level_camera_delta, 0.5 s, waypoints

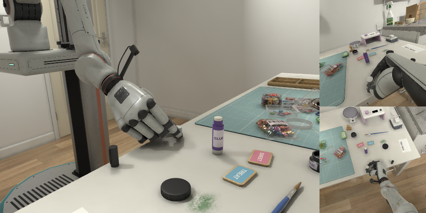R 30 240 609, 70 70 14, 20 -1 -98, 8, tips 22 45 176, 22 87 177, 9 62 103, -14 57 92, -30 56 83. Camera 1010, -1 27 96, 100 4 0

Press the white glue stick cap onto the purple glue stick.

R499495500500500500492t501522493i504479493m500500492r500501492l501502493
